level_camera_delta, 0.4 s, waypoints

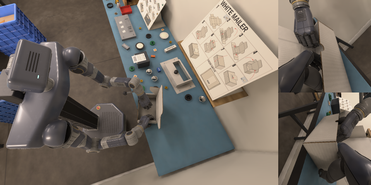R 59 995 164, 64 77 3, 4 -7 100, 27, tips 14 26 124, 21 68 125, 4 68 125, -13 69 122, -27 71 109. L 32 1003 311, 30 95 12, -29 -2 96, 31, tips 15 -24 124, 21 -70 126, 4 -70 125, -12 -71 122, -27 -73 109. Base. Camera 1824, -2 93 38, 100 2 0

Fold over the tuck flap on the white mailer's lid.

R501450498502501501508t501494500i500504500m500505500r500504500l500504500 L498511503503500502501t500500500i502498501l500500500 B500500500
